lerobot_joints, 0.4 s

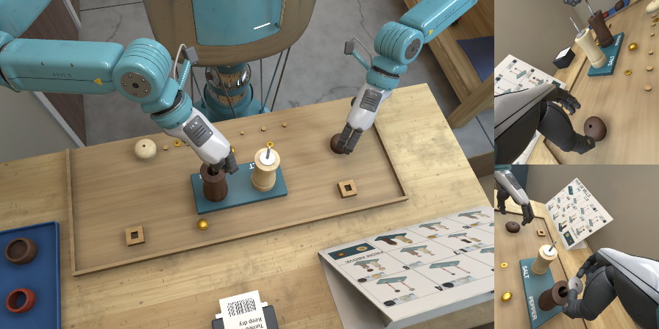R joints 84 50 -79 121 67 -67 41, 445 -127 203, -10 2 -99, 83 56 -7, 15, tips 17 25 107, 18 67 108, 6 45 64. L joints 60 66 -82 129 40 -49 40, 395 197 82, 0 0 -100, -82 57 0, 60, tips 15 -10 124, 24 -84 126, 7 -84 125. Torso joints 342. Base. Camera 735 -155 819, -39 13 -91, 24 97 4
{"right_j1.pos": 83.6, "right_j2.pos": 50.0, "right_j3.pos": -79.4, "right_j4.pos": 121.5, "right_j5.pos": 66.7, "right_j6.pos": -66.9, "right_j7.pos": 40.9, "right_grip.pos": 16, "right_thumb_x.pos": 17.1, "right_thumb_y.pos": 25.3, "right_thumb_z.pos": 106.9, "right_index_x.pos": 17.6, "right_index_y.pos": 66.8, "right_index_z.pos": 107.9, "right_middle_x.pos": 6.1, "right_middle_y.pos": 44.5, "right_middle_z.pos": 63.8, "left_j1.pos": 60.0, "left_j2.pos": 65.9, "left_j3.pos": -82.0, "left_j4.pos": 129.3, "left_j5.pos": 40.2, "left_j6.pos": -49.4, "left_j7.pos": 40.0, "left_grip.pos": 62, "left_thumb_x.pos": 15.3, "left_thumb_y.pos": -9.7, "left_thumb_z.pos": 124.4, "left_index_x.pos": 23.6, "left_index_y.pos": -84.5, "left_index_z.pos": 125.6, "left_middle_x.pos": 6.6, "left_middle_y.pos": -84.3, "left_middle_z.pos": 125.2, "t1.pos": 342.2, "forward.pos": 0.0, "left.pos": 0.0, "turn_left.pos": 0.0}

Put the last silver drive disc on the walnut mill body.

{"right_j1.pos": 83.2, "right_j2.pos": 49.9, "right_j3.pos": -79.6, "right_j4.pos": 121.1, "right_j5.pos": 66.3, "right_j6.pos": -66.5, "right_j7.pos": 40.7, "right_grip.pos": 0, "right_thumb_x.pos": 16.6, "right_thumb_y.pos": 29.3, "right_thumb_z.pos": 104.8, "right_index_x.pos": 18.6, "right_index_y.pos": 60.7, "right_index_z.pos": 105.1, "right_middle_x.pos": 6.1, "right_middle_y.pos": 44.6, "right_middle_z.pos": 63.7, "left_j1.pos": 60.0, "left_j2.pos": 65.9, "left_j3.pos": -82.0, "left_j4.pos": 129.3, "left_j5.pos": 40.2, "left_j6.pos": -49.4, "left_j7.pos": 40.0, "left_grip.pos": 63, "left_thumb_x.pos": 15.3, "left_thumb_y.pos": -9.5, "left_thumb_z.pos": 124.4, "left_index_x.pos": 23.7, "left_index_y.pos": -84.5, "left_index_z.pos": 125.6, "left_middle_x.pos": 6.6, "left_middle_y.pos": -84.2, "left_middle_z.pos": 125.1, "t1.pos": 342.2, "forward.pos": -0.1, "left.pos": -0.1, "turn_left.pos": 0.0}
